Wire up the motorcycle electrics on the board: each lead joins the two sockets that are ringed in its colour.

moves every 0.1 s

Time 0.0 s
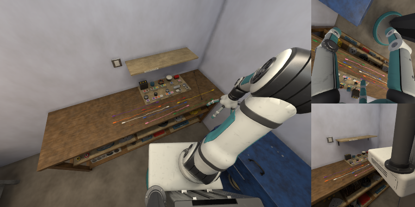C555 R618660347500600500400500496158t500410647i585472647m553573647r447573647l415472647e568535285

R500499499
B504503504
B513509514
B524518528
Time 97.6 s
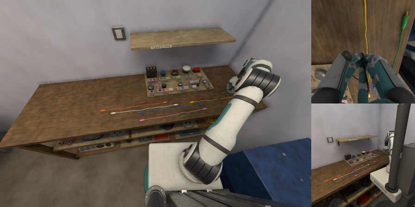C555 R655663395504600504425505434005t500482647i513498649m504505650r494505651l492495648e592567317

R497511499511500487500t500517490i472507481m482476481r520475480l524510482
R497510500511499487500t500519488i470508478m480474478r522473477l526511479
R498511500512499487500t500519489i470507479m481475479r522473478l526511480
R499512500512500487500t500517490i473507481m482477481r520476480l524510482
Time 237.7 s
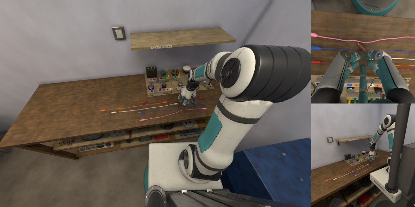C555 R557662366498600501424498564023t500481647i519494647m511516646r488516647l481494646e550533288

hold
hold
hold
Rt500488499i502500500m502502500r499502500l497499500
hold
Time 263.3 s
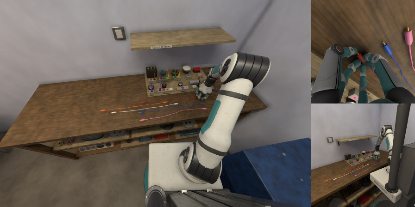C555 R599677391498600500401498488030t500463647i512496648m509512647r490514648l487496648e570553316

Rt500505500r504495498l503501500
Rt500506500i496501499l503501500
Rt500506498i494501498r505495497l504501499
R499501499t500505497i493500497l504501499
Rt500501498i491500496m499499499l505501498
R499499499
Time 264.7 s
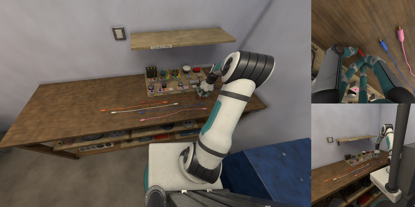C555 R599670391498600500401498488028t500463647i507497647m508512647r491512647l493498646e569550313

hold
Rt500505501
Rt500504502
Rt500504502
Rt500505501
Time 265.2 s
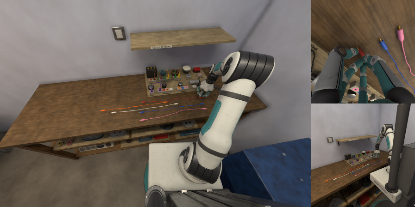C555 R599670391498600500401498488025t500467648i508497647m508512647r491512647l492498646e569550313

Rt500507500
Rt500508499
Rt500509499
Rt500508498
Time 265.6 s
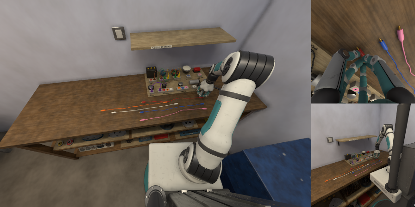C555 R599670391498600500401498488020t500476648i508497647m508512647r491512647l492498646e569550313

hold
Rt500503499
hold
hold
R500496499t500503500i496502502m498497500r502497500l503501502
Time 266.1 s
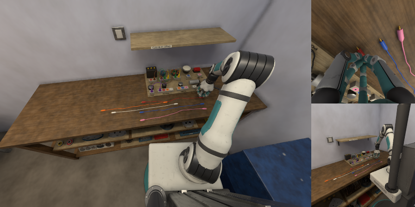C555 R599670391498600500401498488016t500482647i508497647m508512647r491512647l492498646e569550313

R500494499t500505500i495502502m497496500r503496500l505501502
R500491499t500505500m497495500r503495500
R500489499t500505500m497494499r504494499
R500487499t500506500m495493501r504493500l504502499
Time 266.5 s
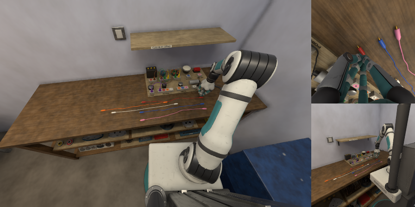C555 R599666391498600500401498488010t500486648i507497651m507510649r493510648l493497650e569549312

R500486499t500507499i496502498m495492500r505492500
R500486500t500508499
R500486500t500509498r505493498
R500491499t500507496i492503496m494490495r507491495l508503496
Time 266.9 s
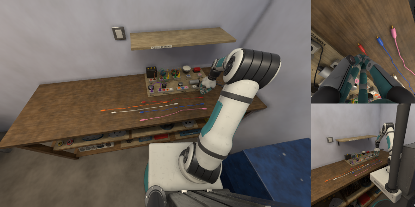C555 R599661391498600500401498488007t500488649i507497651m506509652r493510652l493498651e568547310

Rt500508495i490503495m492488494r508488494l510503495
Ri491503495m491488494r509488494l509503495
hold
R501500499i492503496l508503496
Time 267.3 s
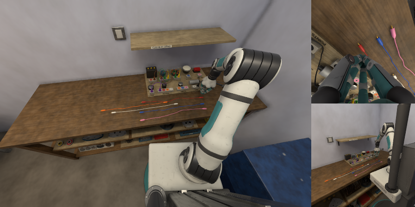C555 R599661391498600500401498488006t500488649i507497650m505508652r494509652l493497650e568547309

R503504498t500502497i498502498m495494497r506494496l502501498
R504508497t500493498i511498499m502505498r498504498l490498499
R503506497t500487498i520495498m507512496r494512495l478494499
Rt500488499i520495497m508513496r492513496l481495497
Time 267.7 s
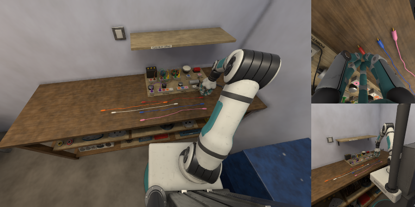C555 R600663391497600500401498487018t500479647i516495648m508512649r492513649l483494649e568548310

R500499499i514496498m506511497r494510497
Rm504506499r496506499
Rm502502499r498502499l498500499
hold
Ri499500500m502501500
hold
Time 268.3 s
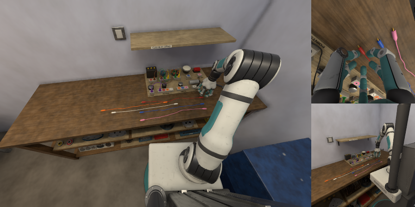C555 R600663391498600500401498488035t500473647i526492647m514521647r486521646l474492646e568548310

Rr499500500
Rm501500500l501500500
Rt500491500i496501500m499497500r501497500l504501500
hold
Rt500491500
Rt500496500
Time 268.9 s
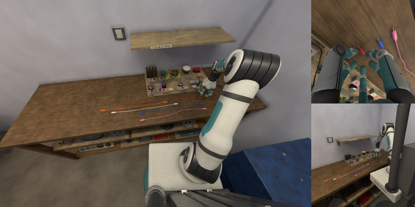C555 R600663391498600500401498488038t500465647i522493647m514519647r487518646l478493646e568548310

Rl501500500
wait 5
Ri496501500l504501500
hold
hold
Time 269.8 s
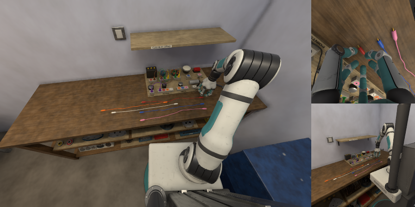C555 R600663391498600500401498488038t500463647i519494647m513518647r487518646l481494647e568548310

hold
hold
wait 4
R498505500499501500500
R497512500
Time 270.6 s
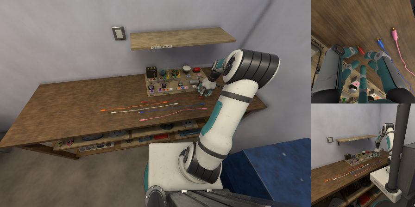C555 R600664391498600500401497488038t500463647i518494647m513518647r487518646l482494646e569548311

R496516500500502500500
R496516500
R497515500500502500500
R498514500
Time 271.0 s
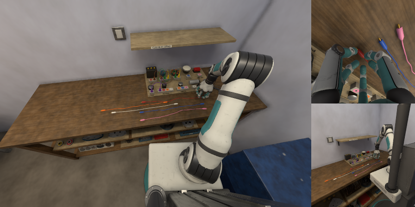C555 R598672391497600499400497491038t500463647i518494647m513518647r487518646l482494646e569550314

R499511500
R500509499
R500506499
R500505499
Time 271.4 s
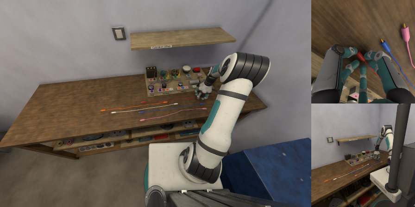C555 R598676391497600499400497491038t500463647i518494647m513518647r487518646l482494646e570552316

R500504499
R500503499
Rt500501499
hold
Rt500502499
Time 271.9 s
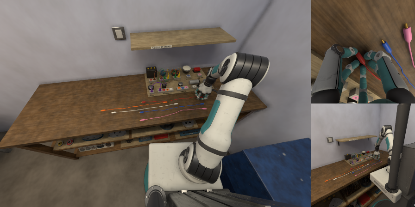C555 R598677392498600499400498491038t500464646i518494647m513518647r487518646l482494646e570553316

hold
R500500499
Rt500500501
Rt500499501i497501500m498497500r502497500l504501500
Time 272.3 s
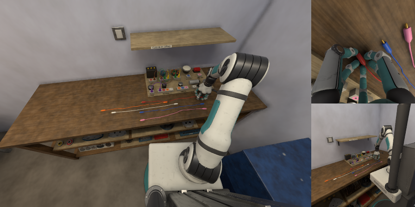C555 R598677391498600499400498491037t500465646i518494647m513518647r487518646l482494646e570553316

Rt500498502
Rt500497501i497501500m498497500r502497500
Rt500496501i497501500m498497500r502497500l503501500
Ri497501500m498497500r502497500l503501500
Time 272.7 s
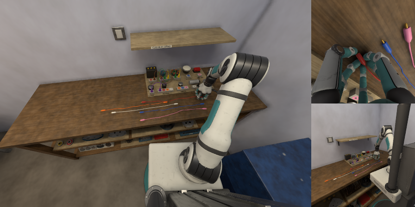C555 R598677391498600499400498491033t500462647i514495647m511515647r489515647l486495647e570553316

Ri497501500m498497500r502497500l503501500
Rt500500499i497501500m498497500r502497500l503501500
Rt500503499i497501500l503501500
Rt500505498i497502500l503501500
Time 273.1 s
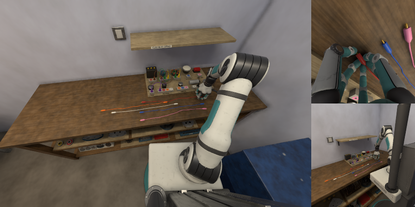C555 R598677391498600499400498491030t500462647i513496648m509512647r491512647l488496648e570553316

Rt500507498i497502500l504501500
Rt500507498
Ri496501499
Rt500501500i495501498m499499499r501499499l506500498
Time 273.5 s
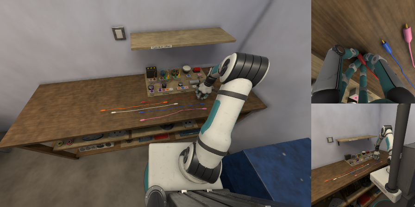C555 R599677392498600499400498491025t500468645i512497649m509512647r491512647l488497649e570553316

R499499499
R499496499
R500493499t500494502i493501497l504501498
R500489499i492501496r500499500l505501497
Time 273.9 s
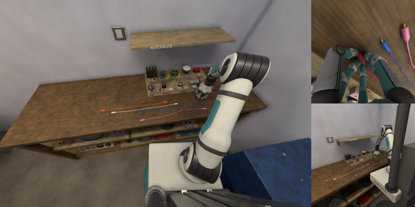C555 R598675391498600499400497491026t500466646i512497649m509512647r492512646l489497649e570552316

R500487499t500495501m498499499l506501497
R500485499t500499500i491501496r501499500l508501496
R500488499i491500496m498498499
Rr502499500l509500496
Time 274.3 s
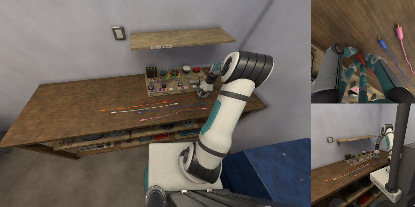C555 R598670391498600499400497491028t500463646i511496649m508512647r491512647l488497649e569550313

hold
hold
hold
Rt500504502i494503496m501501500r499501499l506502497
Ri493504496r498503500l508503496
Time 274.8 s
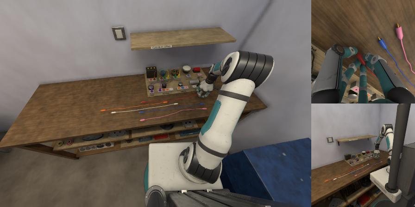C555 R598670391497600499400497491027t500464647i512496649m508512647r491512647l488497649e569550313

Rt500504502
Rt500505501i492503496r499502500
Rt500506501i492501496r501499500l509500496
Rt500507500i491499496m499499500l509498496
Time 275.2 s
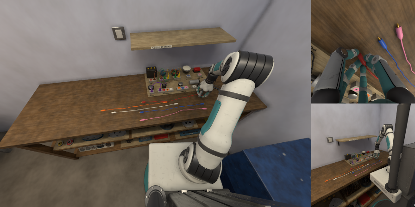C555 R598670391498600499400497491026t500470649i512498648m509513647r490514647l489498649e569550313

hold
hold
Rt500512496i493499497r501498499l505499498
Rt500514495i491498496l506498497
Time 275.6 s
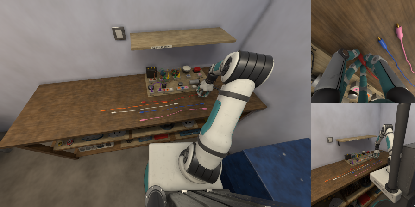C555 R598670391498600499400497491021t500475649i512498649m509512647r491512647l488497649e569550313

Rt500515494i490497496l507497497
Rt500513494i490497496l509497496
Rt500512495
Rt500509496
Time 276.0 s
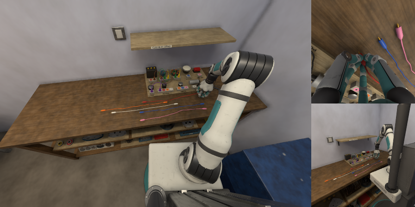C555 R598670391498600499400497491012t500487644i511497649m508512647r492512647l488496649e569550313

R500498499t500495502i496501498m498497500l505501498
R500495499m497495500
R500493499
R500490499t500501500i493502496m498496497r502497498l508502495
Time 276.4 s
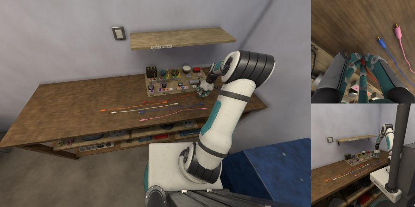C555 R598669391498600499400497491014t500482646i512496649m507510648r491512647l487496649e569550313

R500488499t500509496i483505490m492488491r508489493l519506489
R500487499t500515492i474508482m487481484r513482486l527509481
R500486500t500516491i470510478m485479481r514480484l531510477
R500485500t500513492i470510477r513482484
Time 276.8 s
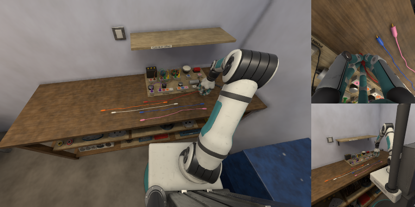C555 R598663391498600499400497491007t500486645i510497648m506508646r493509645l489497649e568548311

R500488499i471509478
R500494499m486480483r513483485l530509478
Rm486481483
R500499499
hold
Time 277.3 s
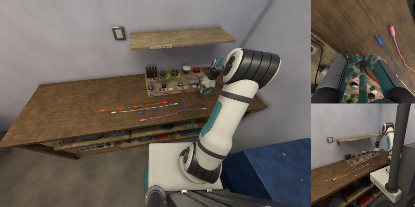C555 R598661391498600499400497491007t500486644i510497648m506508646r493508645l489496649e567547310

hold
R498487499502501501500t500512493i472509479m487482485r513485487l529509479
R492475499504503501500t500510494i474509481m488484487r511486489l527509481
R476475500506507502500t500509495i475509483m489485488r511487490l526508482
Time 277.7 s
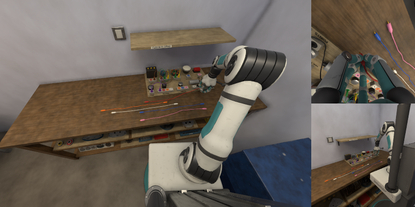C555 R596654392496600503400497494007t500486645i510497648m506508646r493509645l489497649e566544307

R460484502508511505500t500508495i476508483m490486489r510488490l525508483
R455492503508514507500i477508484m490487490r510489491l524507484
R457497503507516508500t500507496
R461499502506517509500m491487490r509489491l523507484
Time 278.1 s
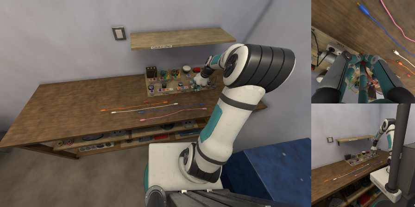C555 R577652393489598516402486515008t500486644i511497648m506508646r493509645l489497649e560539300

R463499502506517509500i478508485m491488491r509489492l523507485
R465499502506516509500r509490492
R467499501505516509500
R467499501504517509500
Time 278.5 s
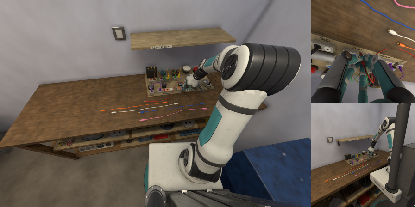C555 R562652394482595527411472537008t500486644i511497648m506509646r493509645l489497649e556536295

R467499502504517509500
R465499502504517510500
R464499502503516510500
R462499502503516510500
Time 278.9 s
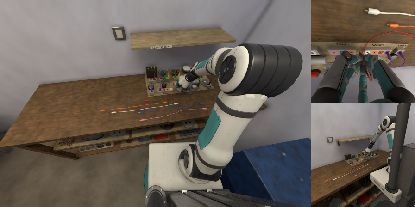C555 R548651396477591535426460554008t500486644i511497648m506509646r493509645l489497649e552535292

R459500503502516510500
R455502506502515511500
R454506510501513510500t500506497m492489492
R462511514500509508500
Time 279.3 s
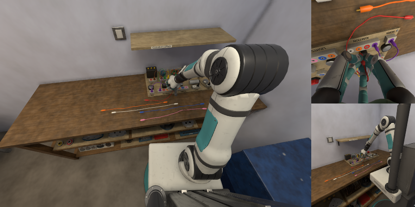C555 R527654400473586543448449569008t500486645i511497648m506509646r493509645l489497649e547535293

R472514518500505505500
R482514518500502503500i477508484m491488491r509491492
R489512514t500508495i479507486m490486489r509488491l522507486
R495506507
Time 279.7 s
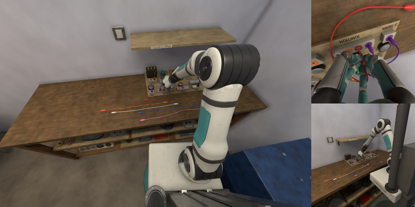C555 R519660406471585544452448571008t500486644i511497648m506509646r493509645l489497649e544539301

R499500502501500500500
hold
hold
hold
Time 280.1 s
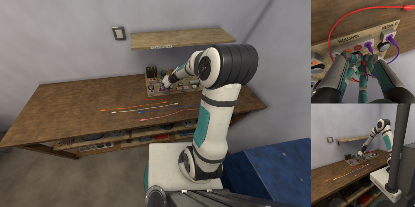C555 R519659407471585544452447570008t500486644i511497648m506509646r493509645l489497649e544540302

hold
R502499499
hold
hold
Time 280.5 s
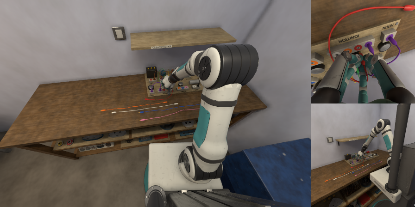C555 R519660407471585544452447570008t500486644i511497648m506509646r493509645l489497649e544539302

hold
R501501499502500500500t500512493i473509480m486481484r512483486l528509480
R502504498503500500500t500513493i471509479m486480483r513482485l530509479
R502505498503500501500t500513492m485480482l530509478
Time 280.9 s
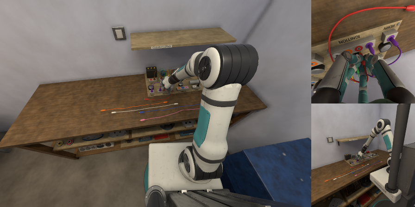C555 R519661407471584546452446569007t500487644i510497648m506508646r493509645l489497649e544540302

R502504498503500501500i471509478
R502504498r514482484
R501503499
R501503500
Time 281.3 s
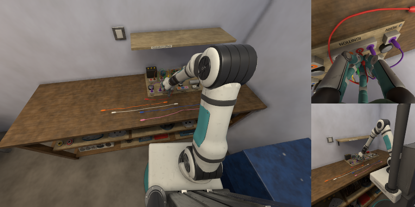C555 R519663407471583548453444568007t500487644i510497648m506508646r493509645l489497649e544540303

R501503499
R501503499
R501503499
R501503499
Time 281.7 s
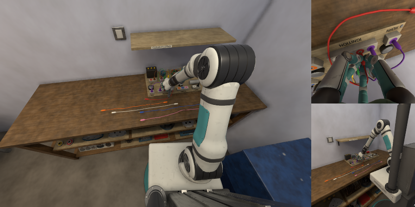C555 R519664407471583548453444568007t500487644i510497648m506509646r493509645l489497649e544540304

R501504499
hold
R501503500
hold
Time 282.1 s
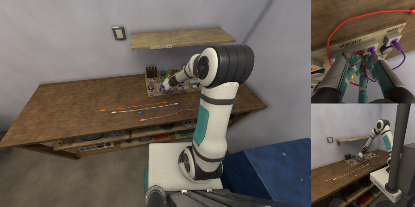C555 R519665407471583548453444568007t500487644i510497648m506509646r493509645l489497649e544541305

hold
hold
R501503500t500515490i467510474m483476478r516479480l534510473
R501505500t500521485i461512464m479471469r520473472l540513463
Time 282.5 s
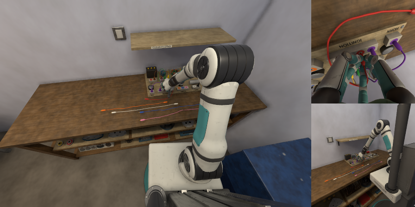C555 R519665407471583548453444568006t500487643i510498648m506509646r493509645l489497649e544541305

R500507500t500522484i460512462m479470467r521472470l541513461
R500508501
R500508501l541512461
R500507501
